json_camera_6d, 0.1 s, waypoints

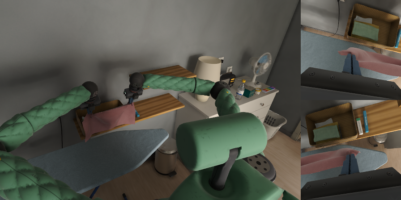R -130 7 1280, -25 60 76, 86 -24 46, 2. L -365 71 1160, -24 60 77, 85 -25 46, 2. Base. Camera 975, 4 -85 -53
{"right": {"position": [-0.130, 0.007, 1.280], "rotation": [-0.456, -0.767, 0.451, 0.855, -0.237, 0.461], "gripper": 0.002}, "left": {"position": [-0.365, 0.071, 1.160], "rotation": [-0.462, -0.763, 0.452, 0.854, -0.246, 0.458], "gripper": 0.002}, "base": [0.000, 0.000, 0.000]}

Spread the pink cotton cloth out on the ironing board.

{"right": {"position": [-0.147, 0.010, 1.277], "rotation": [-0.456, -0.766, 0.452, 0.855, -0.236, 0.462], "gripper": 0.001}, "left": {"position": [-0.382, 0.074, 1.157], "rotation": [-0.463, -0.761, 0.455, 0.853, -0.243, 0.461], "gripper": 0.000}, "base": [0.000, 0.000, 0.000]}
